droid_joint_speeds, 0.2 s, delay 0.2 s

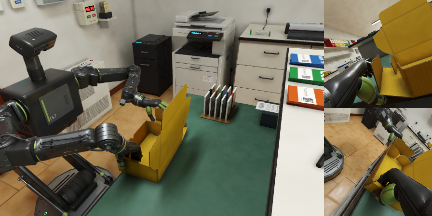R joints 100 30 -95 67 124 -76 -59, 547 -120 841, 1 -10 -99, -6 99 -10, 4, tips 17 38 123, 22 57 125, 4 58 124, -12 57 121, -27 57 109. L joints 70 61 -78 128 6 -67 96, 543 201 841, 61 -16 -77, -79 -20 -58, 66, tips 15 -6 124, 21 -87 125, 4 -87 125, -13 -87 122, -27 -89 109. Torso joints 221. Base. Camera 966 -601 1460, -40 76 -52, 90 44 -5

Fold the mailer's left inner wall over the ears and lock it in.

[0.00, 0.00, 0.00, 0.00, 0.00, 0.00, 0.00, 1.00, 0.000, 0.000, 0.000, 0.000, 0.000, 0.000, 0.000, 0.000, 0.000, 0.000, 0.000, 0.000, 0.000, 0.000, 0.000, 0.62, -0.06, -0.25, -0.32, 1.11, 0.53, -0.76, 0.30, 0.003, 0.006, -0.001, 0.001, -0.007, 0.000, 0.000, -0.006, 0.000, 0.000, -0.006, 0.000, 0.001, -0.005, -0.003, 0.000, 0.000, 0.000, 0.00]
